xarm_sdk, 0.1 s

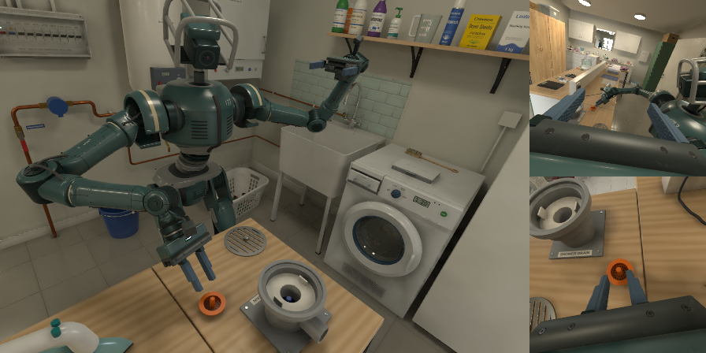R 535 -308 69, 63 12 -77, 18 -98 0, 30. L 389 249 499, 6 -100 -7, -100 -6 -1, 110. Base. Camera 906 -549 595, -59 65 -48, 69 72 11
right.set_servo_cartesian([535.4, -308.4, 68.5, 179.9, -40.0, 10.7])
right.set_gripper_position(232)
left.set_servo_cartesian([389.3, 248.6, 498.9, -174.3, -86.0, -92.1])
left.set_gripper_position(850)
base.move(0.0, 0.0, 0.0)

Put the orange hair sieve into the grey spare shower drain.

right.set_servo_cartesian([539.2, -308.1, 63.5, 179.9, -40.0, 10.7])
left.set_servo_cartesian([389.3, 248.7, 498.8, -174.4, -86.0, -92.0])
